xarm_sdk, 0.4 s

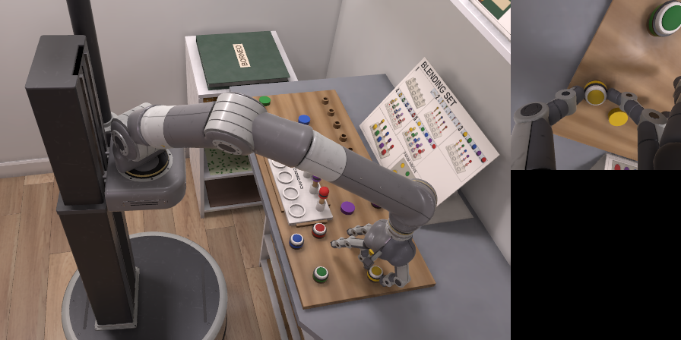R 622 -335 54, -2 3 -100, -55 84 4, 32, tips 0 -29 175, 30 115 165, 0 26 178, -30 115 164. Base. Camera 179 -943 1098, 13 67 -73, 99 -12 7
arm.set_servo_cartesian([622.0, -334.6, 54.3, 177.8, 0.2, -146.9])
arm.set_gripper_position(177)
arm.move_thumb(0.0, -28.9, 175.1)
arm.move_index(30.3, 115.1, 164.6)
arm.move_middle(0.0, 26.0, 177.6)
arm.move_ring(-30.3, 115.5, 164.4)
base.move(0.0, 0.0, 0.0)

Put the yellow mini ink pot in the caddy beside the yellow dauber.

arm.set_servo_cartesian([606.6, -296.4, 113.1, 177.8, 0.3, -146.4])
arm.set_gripper_position(95)
arm.move_thumb(0.0, -12.4, 170.4)
arm.move_index(30.3, 102.4, 173.1)
arm.move_middle(0.0, 1.0, 168.7)
arm.move_ring(-30.3, 102.6, 172.9)
